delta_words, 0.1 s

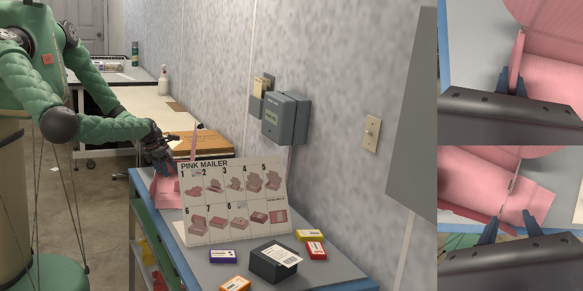R -189 777 1862, 33 94 6, 60 -17 -78, 50. L -145 860 2109, 57 82 5, 7 1 -100, 9. Base. Camera 893, 2 33 95, 100 -6 0

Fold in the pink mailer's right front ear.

R left 30 down 2 near 8 tipnear 4 ccw 16 tipleft 5 L down 1 tipaway 0 close 8 B500500500
